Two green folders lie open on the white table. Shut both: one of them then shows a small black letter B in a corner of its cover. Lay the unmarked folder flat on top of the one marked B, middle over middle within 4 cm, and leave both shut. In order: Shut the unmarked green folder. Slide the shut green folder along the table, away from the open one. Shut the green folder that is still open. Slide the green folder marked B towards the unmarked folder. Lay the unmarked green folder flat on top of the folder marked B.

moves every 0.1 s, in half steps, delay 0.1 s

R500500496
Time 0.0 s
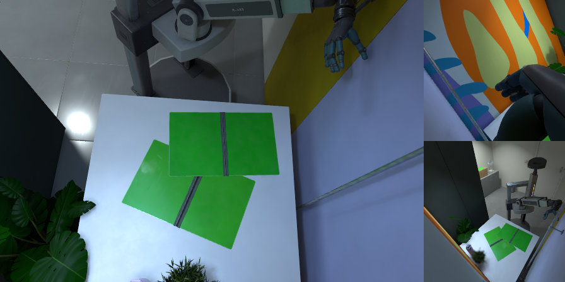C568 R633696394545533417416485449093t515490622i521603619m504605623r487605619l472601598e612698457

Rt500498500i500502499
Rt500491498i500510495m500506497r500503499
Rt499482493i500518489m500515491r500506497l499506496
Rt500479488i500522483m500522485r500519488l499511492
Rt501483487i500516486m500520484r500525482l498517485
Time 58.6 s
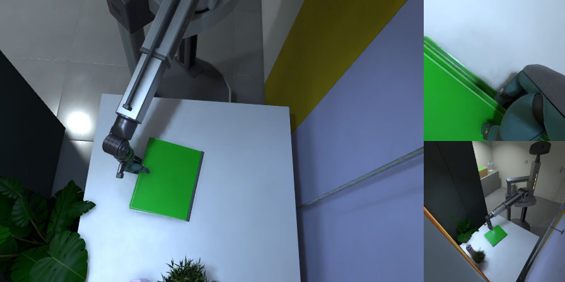C568 R469814335572568487433573513011t514533622i520561622m504556622r488557619l472565608e461752364

R466496506501500514500t502489499i501516499m500511500l501506500
R462494506502500516500t501489500i501517500m500512500r500512500l501508499
R459488508503500514500t500489501i501513501m500513501r500516500l500511499
R459476508503500512500t500490501i500511501m500514501r500516500l500511498
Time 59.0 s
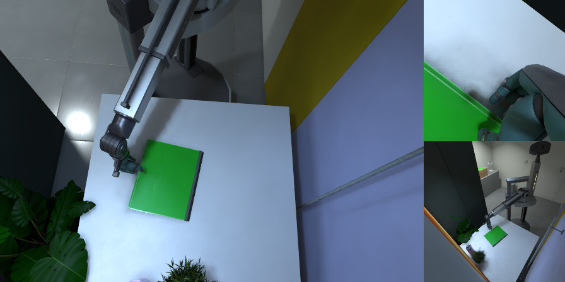C568 R462813336566574487427567514036t515522621i521579622m504569622r488569619l473573608e460751365

R472444505504500518500t500490500m500514500r500513500l499510498
R486412501505500528500t500492500i500507500l500507498
R496398500505500532500i500503500l500504499
R498396502505500532500t500498500i500501500
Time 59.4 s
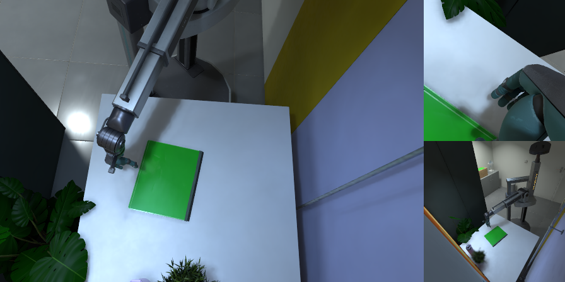C568 R455798338551585490416552516062t515511622i521590623m504585623r488585619l473586605e463736365

R496394502505500532500i500498500
R496402500505500530500i500498500
R500438498504500518500i500498500
Ri500498500
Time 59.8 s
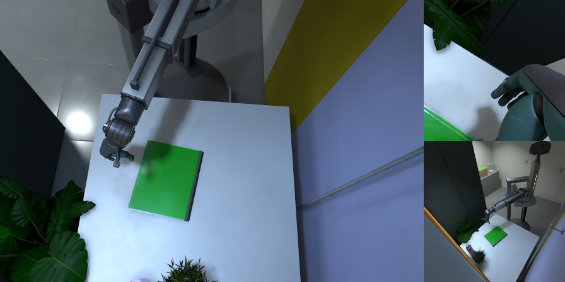C568 R453779338534594493408535517061t515510622i521587623m504585623r488585619l473586605e471720364

Ri500498500
R502500500i500498500
hold
hold
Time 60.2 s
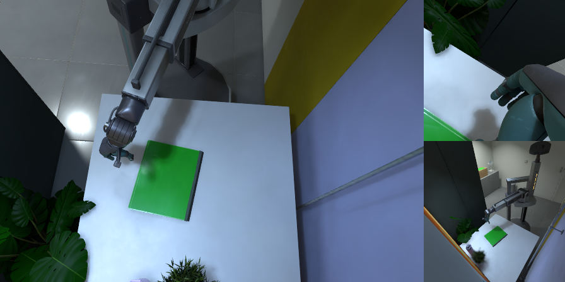C568 R453779338534594494408535517060t515510622i521585623m504585623r488585619l473586605e471720364

hold
hold
hold
hold
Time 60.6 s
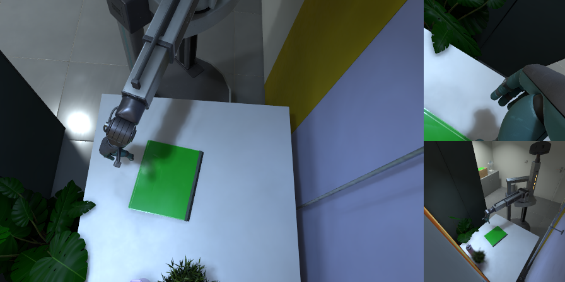C568 R453779338534594494408535517060t515510622i521585623m504585623r488585619l473586605e471720364

done
